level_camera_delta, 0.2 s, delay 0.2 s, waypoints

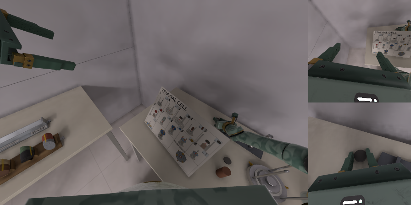R 474 645 425, 12 56 82, 99 -1 -14, 36. L -246 100 278, 42 57 71, 62 40 -68, 110. Base. Camera 1511, 0 73 68, 100 0 0

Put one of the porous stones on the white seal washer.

R500424501500500500490 L500500500500500500500 B500500500
